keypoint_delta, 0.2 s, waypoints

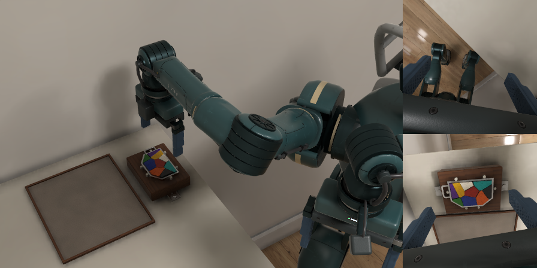R -85 865 920, 0 100 0, 63 0 -77, 110. L 216 709 500, 0 100 0, -89 0 45, 110. Base. Camera 984, 0 68 73, 100 0 0

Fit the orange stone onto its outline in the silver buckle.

done
